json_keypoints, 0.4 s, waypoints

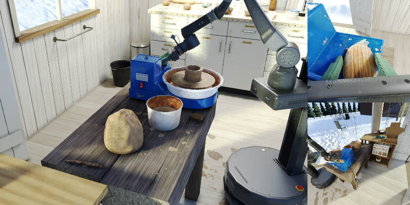R 680 -336 165, 82 -22 -54, -26 -97 0, 71. Base. Camera 1151 1326 801, -23 -85 -47, -97 25 1
{"arm": {"points": [582.5, -309.9, 229.2, 692.1, -292.4, 165.0, 668.6, -380.0, 164.9]}, "base": [0.0, 0.0, 0.000]}

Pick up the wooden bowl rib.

{"arm": {"points": [581.8, -310.6, 231.6, 690.2, -297.8, 167.3, 669.2, -376.0, 167.3]}}
